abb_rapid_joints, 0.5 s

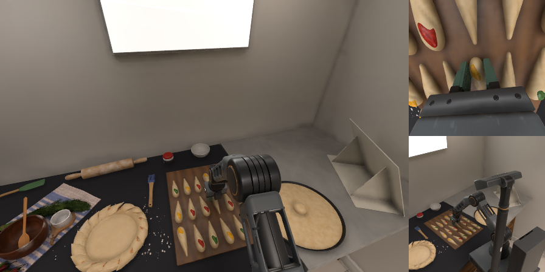R joints -6 47 92 3 26 -8, 605 63 28, 25 5 -97, 19 -98 0, 28. Torso joints 590. Base. Camera 29 159 739, 84 -8 -54, -9 -100 0
MoveAbsJ [-6.1,47.1,92.2,3.1,26.1,-7.7], vmax, fine, tool0;
g_MoveTo 28.0;
Set_torso [590.4];
Set_base [0.0,0.0,0.0];

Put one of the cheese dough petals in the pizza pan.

MoveAbsJ [-4.7,42.6,92.7,3.5,30.1,-9.2], vmax, fine, tool0;
g_MoveTo 25.4;
